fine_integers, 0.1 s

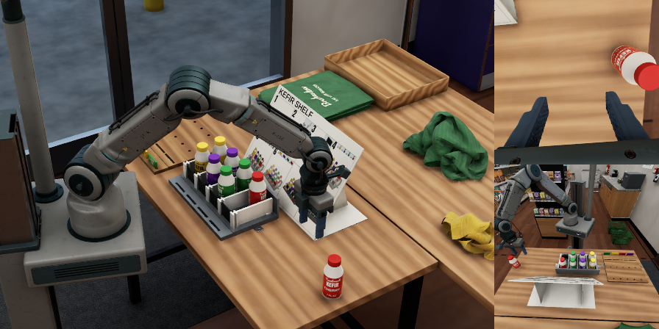R 597 -139 156, 0 1 -100, 35 -94 -1, 61. Base. Camera 150 -1624 1438, 15 80 -58, 98 -19 0
59666,-13914,15618,-30841,-5583,49,6104,0,0,0

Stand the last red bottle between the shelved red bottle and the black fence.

62103,-18745,14907,-30953,-5602,-29,6404,8,0,-1
